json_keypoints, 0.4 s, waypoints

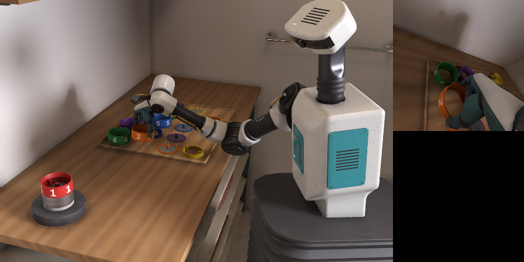R 516 -519 868, 0 0 -100, 57 -82 0, 52, tips 15 1 125, 15 93 126, 6 43 67, -9 40 60, -21 41 54. Base. Camera 451 944 1543, -8 -90 -42, -100 7 4
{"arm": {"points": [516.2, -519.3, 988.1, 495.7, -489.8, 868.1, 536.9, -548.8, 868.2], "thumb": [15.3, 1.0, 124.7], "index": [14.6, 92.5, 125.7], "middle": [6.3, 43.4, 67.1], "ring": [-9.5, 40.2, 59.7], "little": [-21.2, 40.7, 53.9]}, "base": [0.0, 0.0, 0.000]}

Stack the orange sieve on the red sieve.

{"arm": {"points": [515.9, -519.4, 1013.1, 499.8, -495.9, 893.1, 532.7, -542.7, 893.2], "thumb": [16.0, 25.4, 123.9], "index": [16.0, 68.7, 125.5], "middle": [6.3, 43.4, 63.5], "ring": [-10.5, 41.2, 57.1], "little": [-21.3, 41.7, 51.5]}, "base": [0.0, 0.0, -0.001]}
